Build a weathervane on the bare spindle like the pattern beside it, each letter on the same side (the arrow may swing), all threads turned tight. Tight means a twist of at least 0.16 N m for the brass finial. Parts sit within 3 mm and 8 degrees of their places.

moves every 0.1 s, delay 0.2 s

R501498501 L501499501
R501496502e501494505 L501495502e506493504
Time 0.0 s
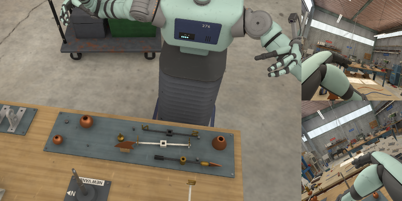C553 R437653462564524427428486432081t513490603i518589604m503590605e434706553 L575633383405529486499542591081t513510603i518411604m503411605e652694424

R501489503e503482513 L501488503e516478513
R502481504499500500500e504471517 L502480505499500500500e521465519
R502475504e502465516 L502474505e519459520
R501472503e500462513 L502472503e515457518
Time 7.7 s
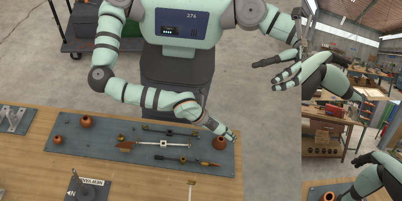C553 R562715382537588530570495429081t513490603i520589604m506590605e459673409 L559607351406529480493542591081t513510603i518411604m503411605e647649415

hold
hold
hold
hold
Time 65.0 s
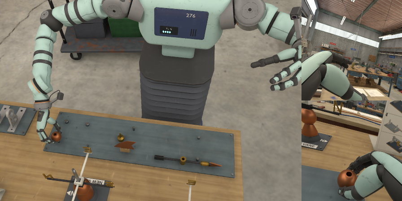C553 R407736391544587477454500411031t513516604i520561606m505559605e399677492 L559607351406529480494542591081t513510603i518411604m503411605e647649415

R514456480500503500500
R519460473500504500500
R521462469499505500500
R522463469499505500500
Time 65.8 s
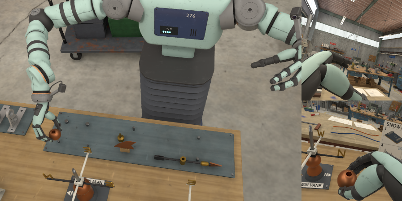C553 R420702371542587473445500417031t513516604i520561606m505559605e396667475 L559607351406529480494542591081t513510603i518411604m503411605e647649415

R524470466500505500500
R526476463500506500500
R527486461499505500500
R527494462499505500500
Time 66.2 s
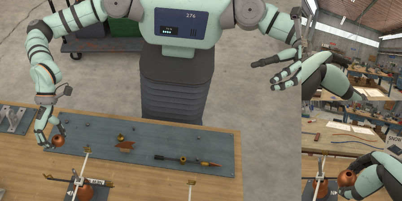C553 R429688356540587470439500421031t512516604i520561606m505559605e399666457 L559607351406529480493542591081t513510603i518411604m503411605e647649415

R522499470499504500500
R516502479499502500500
R507502490499501500500
hold
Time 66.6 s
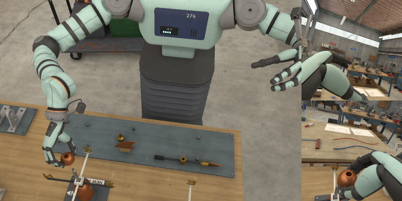C553 R440685340538587467433500425031t512516604i520561606m505559605e409668438 L559607351406529480493542591081t513510603i518411604m503411605e647649415

hold
hold
hold
hold
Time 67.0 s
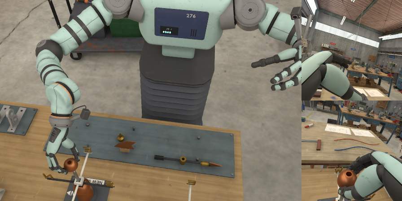C553 R442686337537586466433500426031t512516604i520561606m505559605e411669435 L559607351406529480494542591081t513510603i518411604m503411605e647649415

hold
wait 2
R499506502498501499500
R498513503496501498500
R499517502496500498500
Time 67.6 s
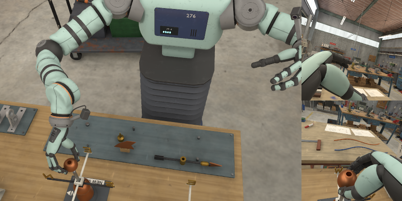C553 R442686337537586465433500426031t512516604i520561606m505559605e411669435 L559607351406529480494542591081t513510603i518411604m503411605e647649415

R499519501
R500524501t503514497
R500530502
R500530501
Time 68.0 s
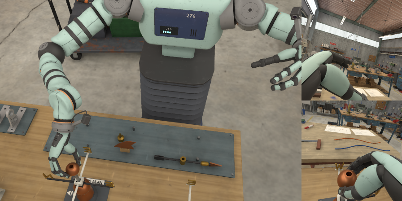C553 R441695337539584462432498426031t513516604i520561606m505559605e411674438 L559607351406529480494542591081t513510603i518411604m503411605e647649415

R500525501
R500518501
R500511501
Rt500514497
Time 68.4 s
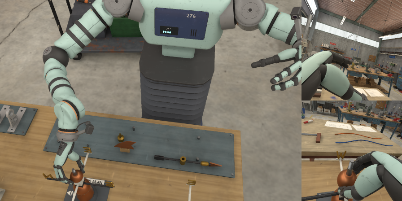C553 R442707337539584462432498426031t514516604i520561606m505559605e413681441 L559607351406529480494542591081t513510603i518411604m503411605e647649415

R500500501
hold
hold
R500499501500499500500t500510499i500494499m500496499
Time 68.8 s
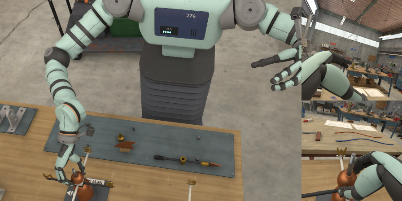C553 R442709337539584462432498426031t514516604i520561606m505559605e413682441 L559607351406529480494542591081t513510603i518411604m503411605e647649415

Rt500504500i500498500m500498500
R499498501500499500500t500499500i500501500m500501500
R500498501500499500500t500499500i499502500
R500498501500498500500t500498500i500502500m500502500
R499496502t500498500i500502500m500503500
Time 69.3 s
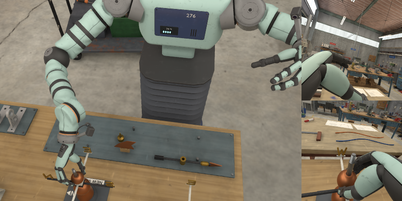C553 R441709337539584462433498425033t513515605i520562606m505559605e413682441 L559607351406529480494542591081t513510603i518411604m503411605e647649415

R494486506t500495500i500506500m500507500
R488475512500499500500t500493500i500508500m500509500
R482467520501496500500t500495500
R478464526501492501500
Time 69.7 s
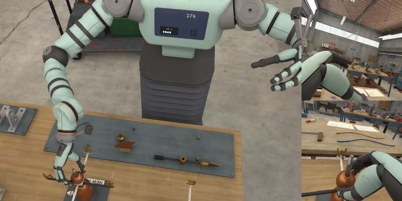C553 R440707338540584463435498424039t513512605i520565606m505563605e412680442 L559607351406529480494542591081t513510603i518411604m503411605e647649415

R483470530502484504500t499500500m500502500
R493480529503477506500
R517490520503474506500
R541498511502474506500
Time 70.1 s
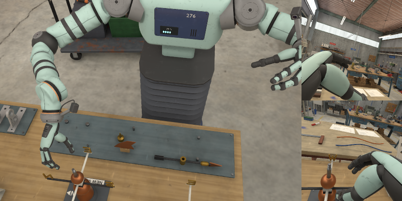C553 R433694349542586470445497416050t513508605i520571606m505570605e402670451 L559607351406529480494542591081t513510603i518411604m503411605e647649415

R553501506502474507500
R555502505501474507500
R555502505500474506500
R555501506500475506500
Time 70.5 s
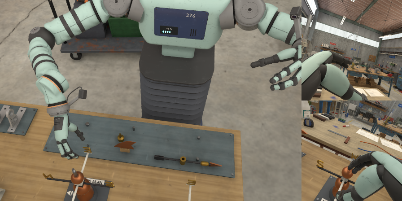C553 R447693355540591490482497402050t512508605i520571606m505570605e403668449 L559607351406529480494542591081t513510603i518411604m503411605e647649415

R555501507499475507500
R555502507499475507500
R555503506498475506500
R554504506497475505500e530510472
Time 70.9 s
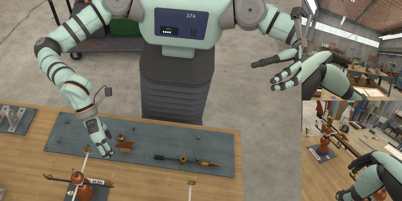C553 R471694357532595504521497402050t512508605i520571606m505570605e410670438 L559607351406529480494542591081t513510603i518411604m503411605e647649415

R553508508496474505500
R552513509496474505500
R549518510495475505500
R547523512495475505500
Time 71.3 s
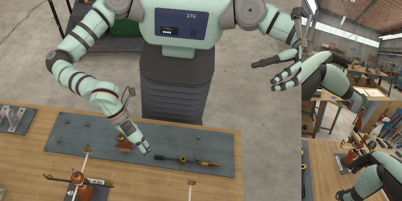C553 R495697360520598510557497418050t512508605i520571606m505570605e422673425 L559607351406529480493542591081t513510603i518411604m503411605e647649415

R544527513495475504500
R541530513494475503500
R536534512494475503500
R530536510494476502500
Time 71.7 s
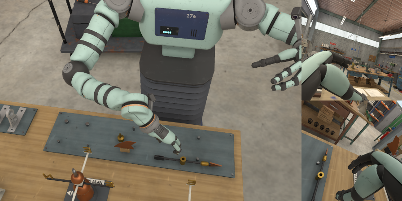C553 R516708364508599509584498446050t512508605i520571606m505570605e437679418 L559607351406529480493542591081t513510603i518411604m503411605e647649415

R518531507494480501500
R506523504495486501500
R501513502498493501500
hold
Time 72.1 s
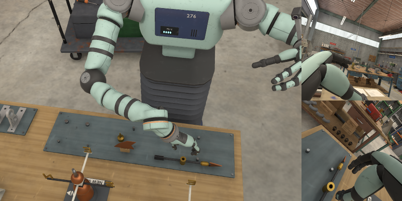C553 R529723368502600502598498479050t512508605i520571606m505570605e449686417 L559607351406529480493542591081t513510603i518411604m503411605e647649415

hold
hold
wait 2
R498498501
hold
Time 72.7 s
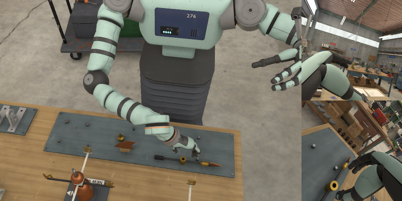C553 R529727368501600500599499485050t512508605i520571606m505570605e451688417 L559607351406529480493542591081t513510603i518411604m503411605e647649415

R499498501
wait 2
R499509501t500505500i500496500m500495500
R500520501i500491500
R500523502m500495500
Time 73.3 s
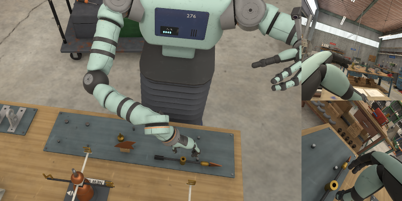C553 R529727368501600500599499485050t512508605i520571606m505570605e451688417 L559607351406529480493542591081t513510603i518411604m503411605e647649415

R499522502t500504500i500496500m500495500
R499517501t500504500i500498500
R500512501i500497499m500498499
R500506501t500501500i500499500m500499500
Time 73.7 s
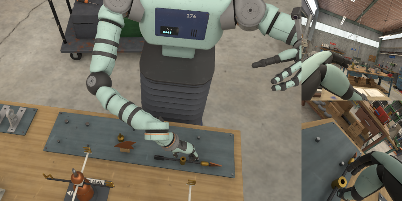C553 R529737368501600500599499485039t513513605i520563606m505565605e453692420 L559607351406529480493542591081t513510603i518411604m503411605e647649415

Rt500501500
Ri500501500
Rt500501500
Rt500503500i500495500m500497500
Rt500506500i500494500m500495500
Ri500494500m500495500
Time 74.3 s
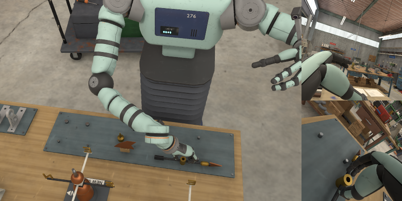C553 R529740368501600500599499485034t513516605i520562606m505562605e454694420 L559607351406529480493542591081t513510603i518411604m503411605e647649415

Rt500505500i500493500m500495500
Rt500505500i500494500m500495500
Rt500505500i500494500m500495500
Rt500505500i500495500m500495500
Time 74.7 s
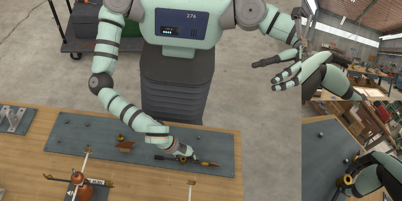C553 R529740368501600500599499485023t513521605i520555606m505557605e454694420 L559607351406529480493542591081t513510603i518411604m503411605e647649415

Rt500500499i500499500m500495500
Rt500504499i500496499m500499499
Rt501511497i499493498m500497498
Rt502519495i498490497m500494497
Rt502523492i498489495m499492496
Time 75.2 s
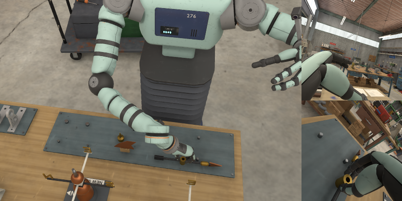C553 R529740368501600500599499485017t513522605i521551606m505552605e454694420 L559607351406529480493542591081t513510603i518411604m503411605e647649415

R499497501t502521493
R499488501i498488496m499491496
R499478501
R499471502
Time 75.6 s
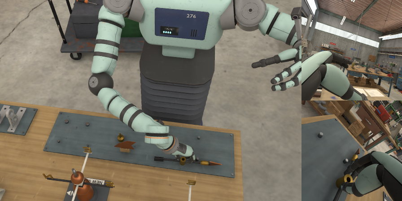C553 R529740368501600500599499485013t513525605i521550605m505552605e454694420 L559607351406529480493542591081t513510603i518411604m503411605e647649415

R500465502t502518494i497490496
R500455501t503520493i497489496
R499447501e495478489
R493445499500504499500e491476490
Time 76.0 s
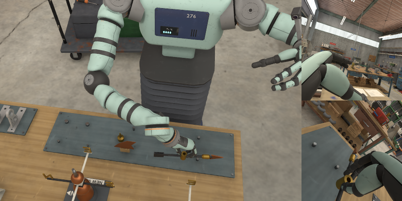C553 R529727368501600500599499485013t512525604i521549606m504552605e451689418 L559607351406529480494542591081t513510603i518411604m503411605e647649415

R487447497500509499500
R476454493500516500500
R467462489500522500500
R462472488500525500500
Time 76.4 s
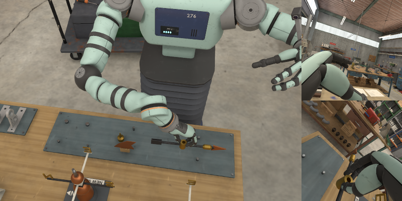C553 R525704366502600499597498475013t512525604i521550606m504552605e446678414 L559607351406529480493542591081t513510603i518411604m503411605e647649415

R461480488500527500500
R460483487500528500500
R460484487500528500500
R461485487500527500500
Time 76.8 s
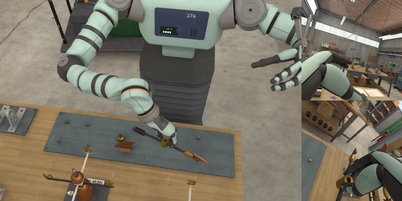C553 R509693361501600499580498440013t512525604i521550606m504552605e434669416 L559607351406529480494542591081t513510603i518411604m503411605e647649415

R461485487500527500500
R461484487500528500500e487489507
R460484487500528500500
R460486487500528500500
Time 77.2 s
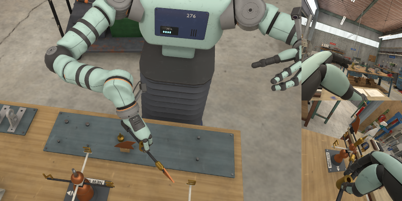C553 R491687354501600499548499412013t512525604i521550606m504552605e424662420 L559607351406529480494542591081t513510603i518411604m503411605e647649415

R460487487499528500500
R461489487499528501500
R461492487500528501500
R460495487500528500500
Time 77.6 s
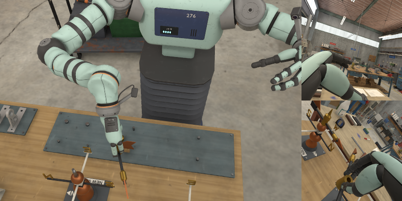C553 R474682348501600498507498400013t512525604i521550606m504552605e420657423 L559607351406529480494542591081t513510603i518411604m503411605e647649415

R460498487500527500500
R459501487500527501500
R460502487499527501500
R466502489499523501500
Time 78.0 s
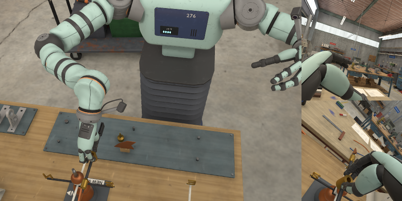C553 R456681342500600499465499406013t512525604i521550606m504552605e419653423 L559607351406529480493542591081t513510603i518411604m503411605e647649415

R475503493500518501500
R487501497500510500500
hold
R500498501
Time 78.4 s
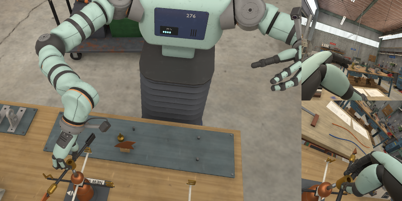C553 R442683337499600499438498422013t512526604i521550606m504552605e420651421 L559607351406529480493542591081t513510603i518411604m503411605e647649415

hold
R500499502499500501500
R502505502496500502500
R503511502494500502500
R502515502
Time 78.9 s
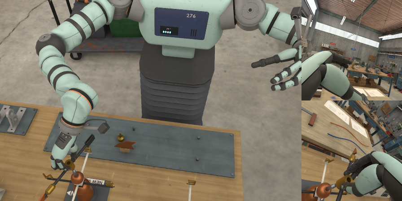C553 R442683337499600498437498422013t512525604i521550606m504552605e421651421 L559607351406529480494542591081t513510603i518411604m503411605e647649415

R500516502
R500518502
R500518501
R500514501
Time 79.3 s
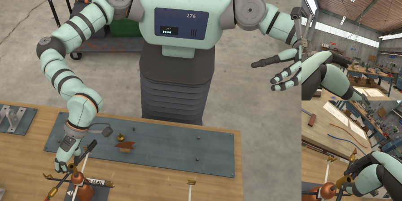C553 R443690337497600493437493423013t512525604i521550606m504552605e420656422 L559607351406529480494542591081t513510603i518411604m503411605e647649415

R500509502499500500500i497488495m500490495
hold
R500500502
hold
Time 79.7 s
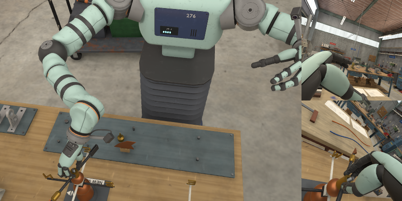C553 R443697337497600493437493423013t512525604i520550606m504552605e420659423 L559607351406529480494542591081t513510603i518411604m503411605e647649415

hold
R500499501500499500500t501510497i499494498m500495498
Rt500499500i500499500m500499500
R500499501500499500500i500501500m500501500
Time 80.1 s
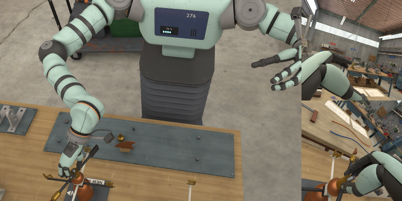C553 R443697337497600492437492423013t512526604i520550606m504552605e420659423 L559607351406529480494542591081t513510603i518411604m503411605e647649415

R500497501500499500500t500498500i500502500m500502500
R500486502t500498500i500502500
R500473503500499500500t500497500i500502500m500502500
R502463509500495500500t500493500i500510499m500508500
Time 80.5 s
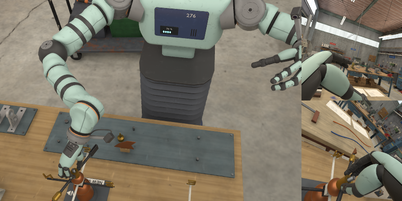C553 R443697337497600493438493422017t512523605i520552606m504554606e420659423 L559607351406529480494542591081t513510603i518411604m503411605e647649415

R505460518500490500500t501492500i500512499m500510500
R509469531501483500500m501507500
R513481540501477500500i500505500
R517494544501475500500
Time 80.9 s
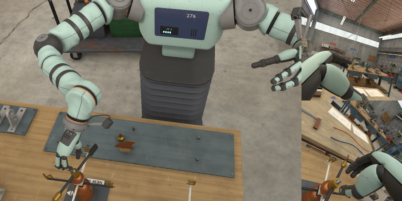C553 R444684340498600492445493417030t512518604i520560605m504561606e416653425 L559607351406529480494542591081t513510603i518411604m503411605e647649415

R520502545502474500500
R522506544502474499500
R523508543502474499500
R521514540502474500500
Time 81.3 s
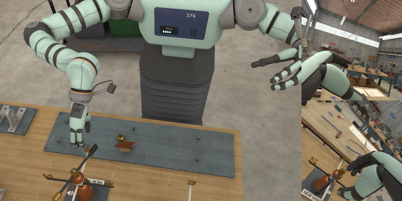C553 R452680359499600493478493403037t513515604i520565605m505564606e406651438 L559607351406529480494542591081t513510603i518411604m503411605e647649415

R518520536502474500500
R515529530502473500500
R512537525502473500500
R510542522502474500500
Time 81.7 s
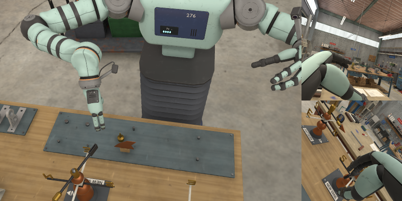C553 R461686376501600495517495402037t513515604i520565605m505564606e400654449 L559607351406529480494542591081t513510603i518411604m503411605e647649415

R509543521502475500500
R509543521501474500500
R509543520500474501500
R508544517500475501500
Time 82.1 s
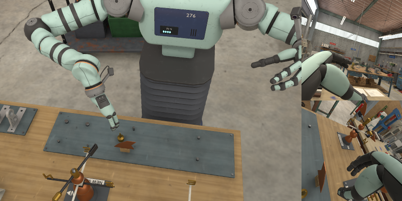C553 R466704385502600499554498416037t513515604i520565605m505564606e399663456 L559607351406529480494542591081t513510603i518411604m503411605e647649415

R506542513501476501500
R503534508501480501500
R501524504500486501500
R501512501499492501500
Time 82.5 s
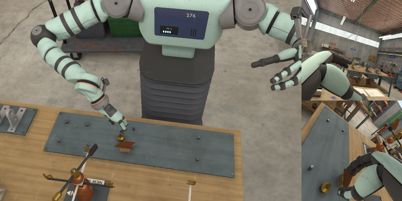C553 R469724393501600500582499442037t513515604i520565605m505564606e400673459 L559607351406529480494542591081t513510603i518411604m503411605e647649415

R501503501
R500498501500500500500
hold
hold
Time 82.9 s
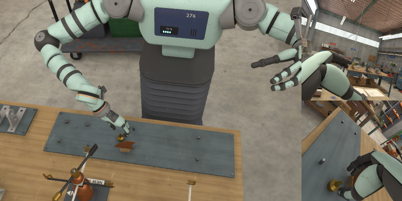C553 R470731393500600500589500454037t513515604i520565605m505564606e402676458 L559607351406529480494542591081t513510603i518411604m503411605e647649415

R499510500
R500521500
R500524500
R500523501
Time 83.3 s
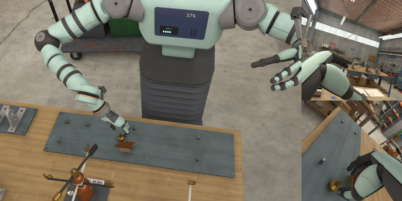C553 R469733393500600500589500454037t513515604i520565605m505564606e403677458 L559607351406529480494542591081t513510603i518411604m503411605e647649415

R500518501
R500512501
R500505501
R500501501
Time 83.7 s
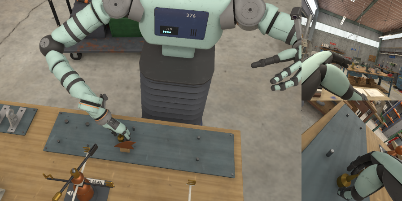C553 R469743393500600500589500454037t513515604i520565605m505564606e405683458 L559607351406529480494542591081t513510603i518411604m503411605e647649415

R500499501
hold
Rt500504500i500497500m500497500
Rt500506500i500495500m500494500
Ri500495500
